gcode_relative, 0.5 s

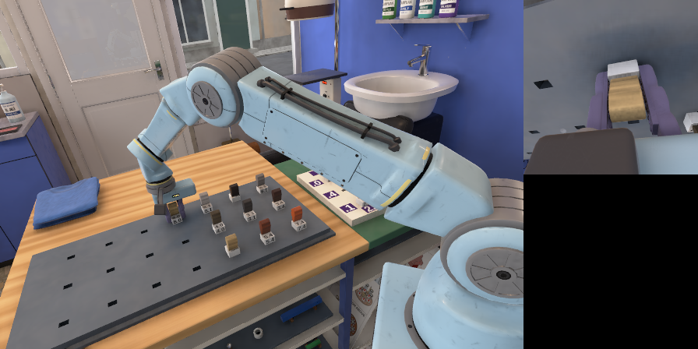R 706 -109 39, 0 0 -100, -64 -77 -1, 25. Base. Camera 178 362 495, 41 -78 -48, -91 -41 -10

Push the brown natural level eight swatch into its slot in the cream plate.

G91 G1 X0.0 Y-0.2 Z16.9 A0.0 B0.0 C0.0 S0.0
